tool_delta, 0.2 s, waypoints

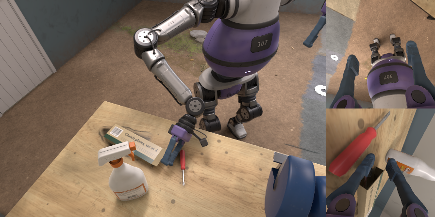R -38 636 328, -51 48 -71, -33 -88 -36, 26. L 502 383 618, 0 100 0, -95 0 -32, 100. Camera 666, -6 74 67, 100 9 0

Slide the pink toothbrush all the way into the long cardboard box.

R494498499494496498500 L500500500
